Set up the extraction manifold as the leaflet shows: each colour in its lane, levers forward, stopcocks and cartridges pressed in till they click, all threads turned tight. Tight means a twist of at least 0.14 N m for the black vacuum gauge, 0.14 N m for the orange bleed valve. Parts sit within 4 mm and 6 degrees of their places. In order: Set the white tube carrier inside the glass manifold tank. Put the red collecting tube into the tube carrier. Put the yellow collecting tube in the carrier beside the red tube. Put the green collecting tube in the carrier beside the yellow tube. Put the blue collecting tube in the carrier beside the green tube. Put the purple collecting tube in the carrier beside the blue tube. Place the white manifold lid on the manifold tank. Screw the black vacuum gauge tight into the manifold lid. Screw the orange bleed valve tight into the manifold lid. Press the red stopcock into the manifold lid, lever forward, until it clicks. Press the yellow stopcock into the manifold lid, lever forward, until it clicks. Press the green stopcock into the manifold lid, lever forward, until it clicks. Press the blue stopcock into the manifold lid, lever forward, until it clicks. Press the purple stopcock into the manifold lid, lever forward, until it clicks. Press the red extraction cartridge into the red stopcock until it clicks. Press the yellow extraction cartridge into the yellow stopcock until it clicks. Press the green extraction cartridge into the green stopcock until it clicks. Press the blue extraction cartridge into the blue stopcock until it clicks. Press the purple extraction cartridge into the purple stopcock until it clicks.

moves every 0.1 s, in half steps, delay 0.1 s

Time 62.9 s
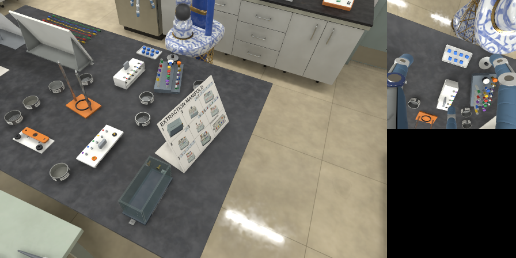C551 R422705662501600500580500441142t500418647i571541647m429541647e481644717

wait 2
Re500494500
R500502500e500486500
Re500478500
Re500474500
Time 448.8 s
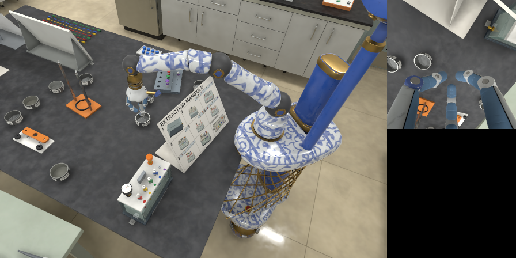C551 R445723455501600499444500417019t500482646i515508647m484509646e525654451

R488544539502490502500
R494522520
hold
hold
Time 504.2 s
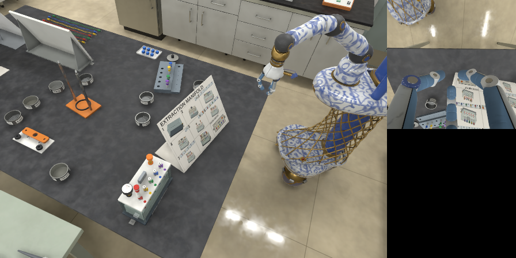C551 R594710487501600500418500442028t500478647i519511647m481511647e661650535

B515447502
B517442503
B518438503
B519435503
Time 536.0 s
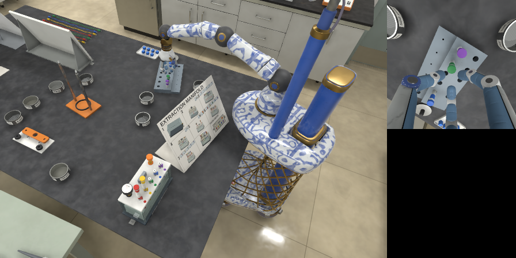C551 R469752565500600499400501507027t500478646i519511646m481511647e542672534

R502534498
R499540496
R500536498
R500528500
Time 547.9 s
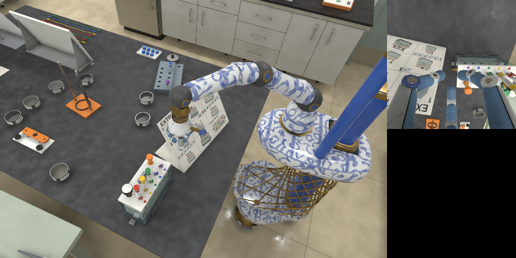C551 R497710405500600500419500441027t500478646i518511646m481511646e569652444

B473452500
B473450500
B472449500
B471448500
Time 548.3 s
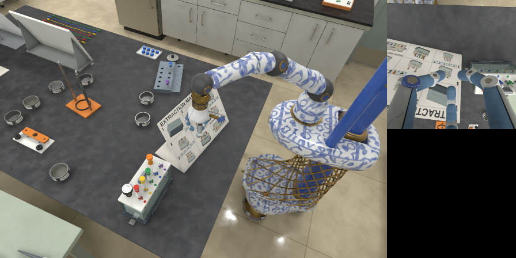C551 R516710422500600500419500441027t500478646i518511646m481511646e587652460

B471448500
B471448501
B471448500
B471448500
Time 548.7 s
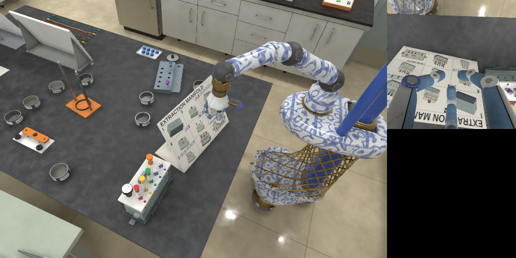C551 R535710439500600500419500441027t500478646i518511646m481511646e607652478

B472448500
B473449500
B473451500
B473453501
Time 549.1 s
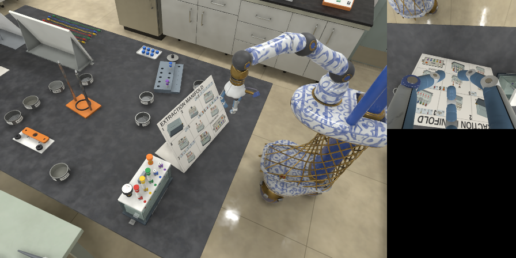C551 R553710456500600500419500441027t500478646i518511646m481511646e625652495

B475455501
B476456500
B477458500
B479461500
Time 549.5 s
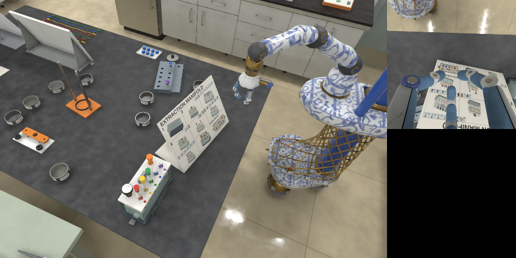C551 R569710470500600500419500441027t500478646i518511646m481511646e641652509

B480465500
B482468500
B484471500
B486474500
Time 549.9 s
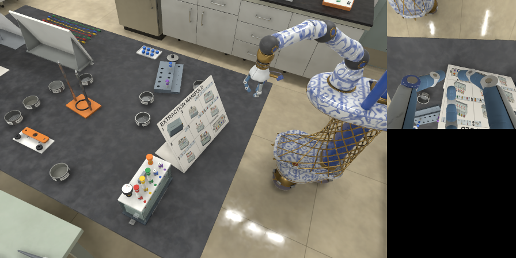C551 R581710481500600500420500441027t500478646i518511646m481511646e653652520

B487477500
B489481500
B492485500
B494489500
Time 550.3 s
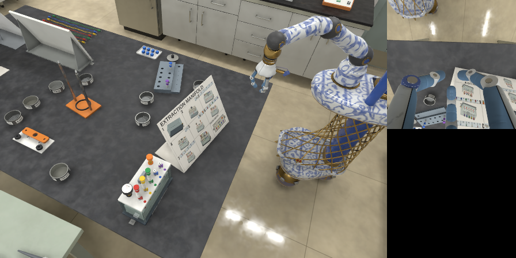C551 R589710488500600500419500441027t500478646i518511646m481511646e660652527

B496492500
hold
B501497500
B506492500
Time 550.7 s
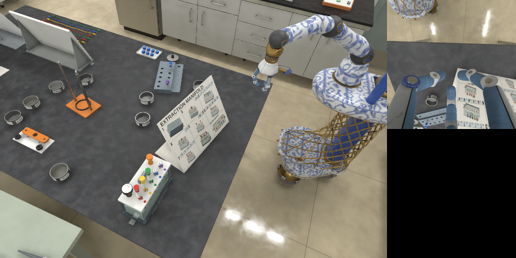C551 R590710489500600500419500441027t500478646i518511646m481511646e662652529

B511485500
B515478500
B519472500
B524466500
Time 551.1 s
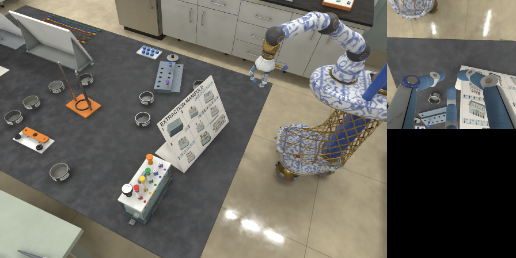C551 R587710500500600500419500441027t500478646i519511646m481511646e659652539

B528460500
B531455500
B534451500
B537447500
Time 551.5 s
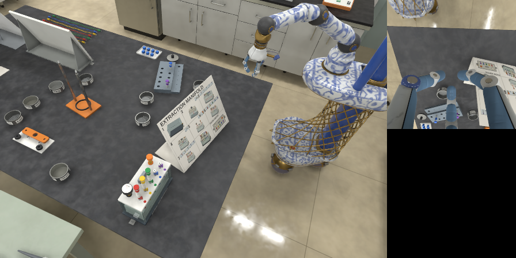C551 R581710522500600500419500441027t500478646i518511646m481511646e652652561

B539444500
B540442500
B540441500
B540441500
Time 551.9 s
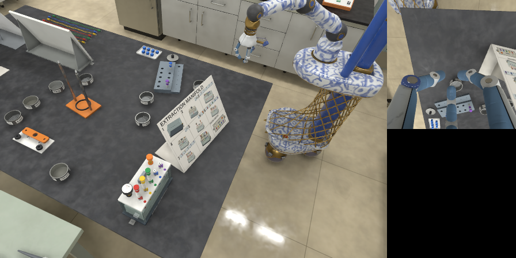C551 R572710551500600500419500441027t500478646i518511646m481511646e644652590

B540442500
B539443500
B538446500
B535449500
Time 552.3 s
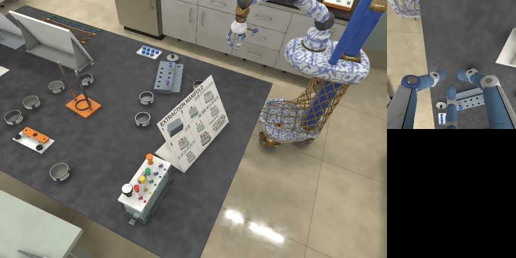C551 R564710580500600500419500441027t500478646i518511646m481511646e636652619

B532453500
B529458500
B526463500
B522469500
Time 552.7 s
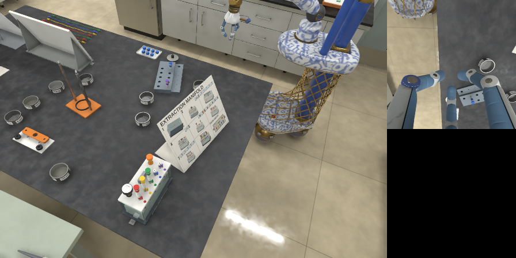C551 R558710601500600500419500441027t500478646i518511646m481511646e630652640

B517475500
B512482500
B507489500
B503496500
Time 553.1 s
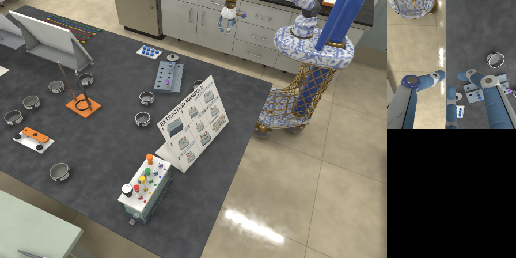C551 R555710611500600500419500441027t500478646i518511646m481511646e627652650

B503500501
B507500502
B511500504
B515501506
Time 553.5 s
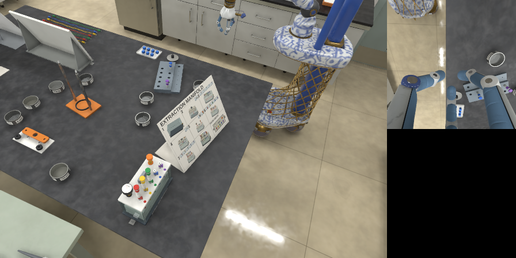C551 R553710611500600500420500440027t500478646i518511646m481511646e624652650

B519501507
B523501509
B527501510
B531501511
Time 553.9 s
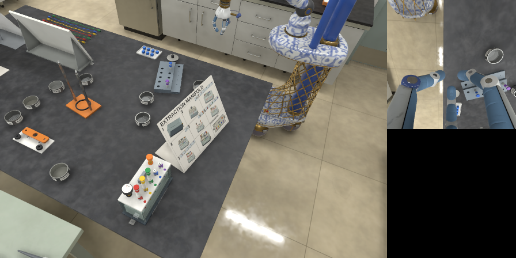C551 R545710610500600500421500438027t500478646i518511646m481511646e615652651

B534501513
B537501514
B539501515
B541501515
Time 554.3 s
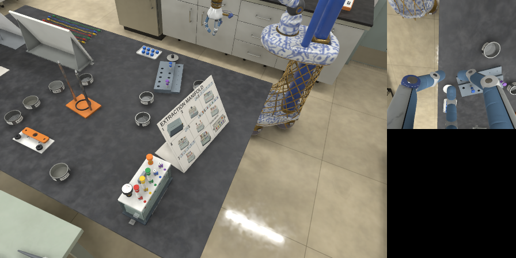C551 R532710607500600500424500435027t500478646i518511646m481511646e601652651

B543501516
B545501517
B545501517
B545501517
